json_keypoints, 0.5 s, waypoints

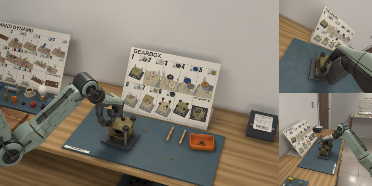R 486 -301 981, 1 -1 -100, 86 -51 1, 15, tips 19 32 148, 20 81 150, 8 52 86, -13 50 75. Camera -777 -712 1944, 83 19 -53, 25 -97 4
{"arm": {"points": [485.2, -299.9, 1101.0, 471.1, -291.7, 980.8, 501.3, -309.7, 981.2], "thumb": [19.0, 31.8, 148.3], "index": [20.4, 80.5, 149.8], "middle": [8.2, 51.6, 86.3], "ring": [-13.3, 49.6, 75.0]}}

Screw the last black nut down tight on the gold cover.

{"arm": {"points": [485.4, -303.2, 1100.5, 471.0, -305.2, 980.2, 503.0, -298.9, 980.7], "thumb": [19.5, 34.4, 148.2], "index": [20.4, 78.0, 149.8], "middle": [8.2, 52.7, 89.0], "ring": [-13.3, 48.5, 79.4]}}
